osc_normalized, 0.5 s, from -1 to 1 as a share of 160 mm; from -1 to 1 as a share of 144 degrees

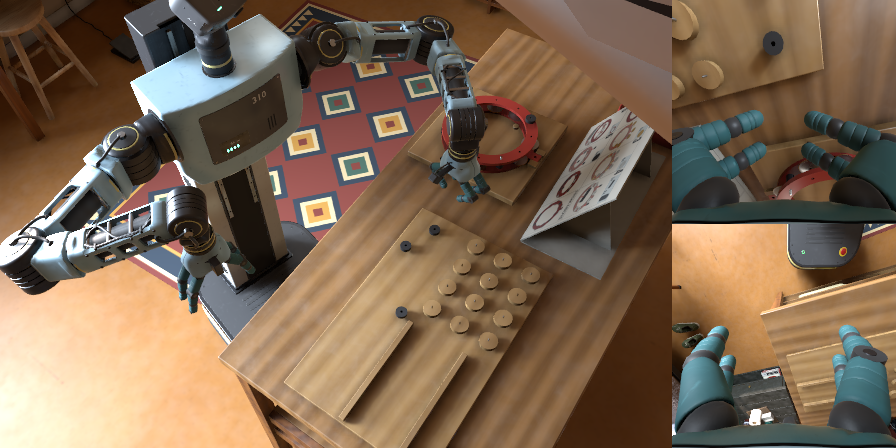R 355 -241 214, 0 0 -100, 0 100 0, 112, tips 19 -66 131, 19 66 131, -19 66 131, -19 -66 131. L 434 336 82, 0 1 -100, -100 0 0, 35, tips 19 25 109, 19 -26 110, -19 -26 110, -19 26 110. Base. Camera 1030 -386 1248, -49 31 -81, 62 78 -7

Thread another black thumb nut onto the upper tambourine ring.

[0.001, -0.005, -0.002, 0.000, 0.000, 0.000, -1.00, 0.000, 0.000, 0.000, 0.000, 0.000, 0.000, 0.000, 0.000, 0.000, 0.000, 0.000, 0.000, 0.025, -0.245, -0.267, 0.001, -0.001, 0.126, 0.37, 0.000, 0.000, 0.000, 0.000, 0.000, 0.000, 0.000, 0.000, 0.000, 0.000, 0.000, 0.000, 0.000, 0.000, 0.000]
